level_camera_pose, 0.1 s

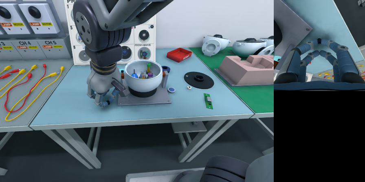R -117 289 272, -23 96 18, -63 0 -78, 7, tips 18 -11 147, 18 12 147, -18 7 145, -18 -7 145. Base. Head -4 43. Camera 1071, 0 68 73, 100 0 0
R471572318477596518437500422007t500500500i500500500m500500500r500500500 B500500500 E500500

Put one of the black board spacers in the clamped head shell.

R471567319477596518437500422000t500505498i500494498m500498499r500502499 E499500
